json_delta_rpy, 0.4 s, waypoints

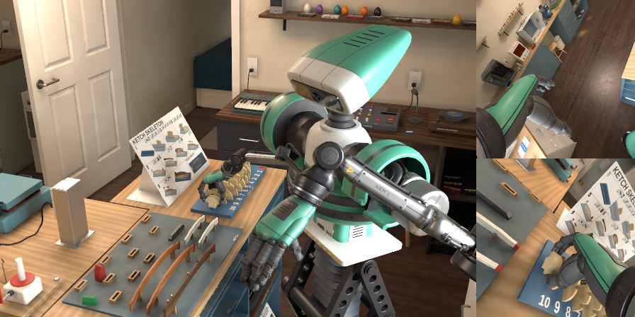R 84 -658 62, -1 -7 -100, 72 -69 5, 50, tips 15 12 124, 24 77 125, 6 77 125, -10 43 56, -22 42 51. L 370 335 486, -1 0 -100, -99 -16 1, 96, tips 15 12 123, 21 -106 124, 4 -106 125, -12 -107 122, -28 -104 102. Base. Camera 772 1052 1074, -38 -82 -42, -91 42 -1

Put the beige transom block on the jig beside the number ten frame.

{"right": {"position": {"x": 0.4, "y": -0.2, "z": -10.8}, "rotation": {"roll": -0.1, "pitch": 0.0, "yaw": 0.0}, "grip": 0.37, "thumb": {"thumb_x": 0.7, "thumb_y": 11.2, "thumb_z": -0.8}, "index": {"index_x": -0.4, "index_y": -7.2, "index_z": -0.9}, "middle": {"middle_x": -0.2, "middle_y": -4.8, "middle_z": -1.0}, "ring": {"ring_x": -0.3, "ring_y": -0.5, "ring_z": 0.1}, "little": {"little_x": 0.7, "little_y": -0.9, "little_z": 0.8}}, "left": {"position": {"x": 0.3, "y": -0.2, "z": 0.0}}, "base": {"forward": 0.3, "left": 0.2, "turn_left": 0.0}}
